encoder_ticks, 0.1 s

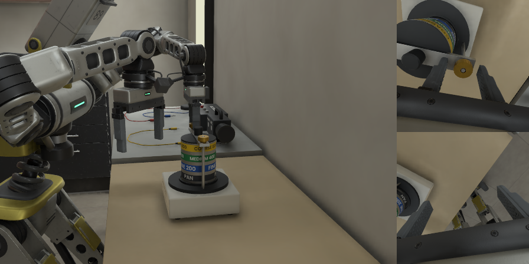R joints 135 58 -106 117 -59 99 -91, 340 -230 1053, 0 0 -100, -50 -86 0, 110. L joints 128 28 -115 97 -58 81 75, 429 104 1011, 1 0 -100, -26 96 -1, 50. Torso joints 334. Base. Camera 537 -1068 1298, -8 96 -26, 100 8 0
3581,2704,839,3384,1374,3173,1012,110,3509,2362,738,3157,1394,2974,2903,50,334,0,0,2048

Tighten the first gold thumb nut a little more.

3581,2704,839,3384,1374,3173,1012,110,3506,2363,739,3155,1397,2974,2900,23,334,0,0,2048
